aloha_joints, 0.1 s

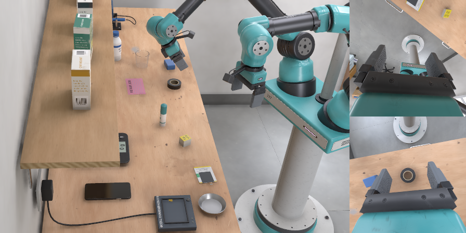R joints 2 37 88 -4 85 27, 564 -306 132, -52 25 -82, 38 93 4, 85. L joints -14 30 75 -20 81 18, 661 249 333, 0 0 -100, 0 -100 0, 94. Camera 1564 1270 1200, -43 -68 -59, -87 48 8
[-0.238, 0.521, 1.305, -0.345, 1.411, 0.310, 1.00, 0.031, 0.651, 1.541, -0.066, 1.491, 0.464, 0.90]

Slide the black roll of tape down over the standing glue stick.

[-0.238, 0.522, 1.304, -0.344, 1.412, 0.310, 1.00, 0.084, 0.741, 1.462, -0.014, 1.571, 0.489, 0.87]
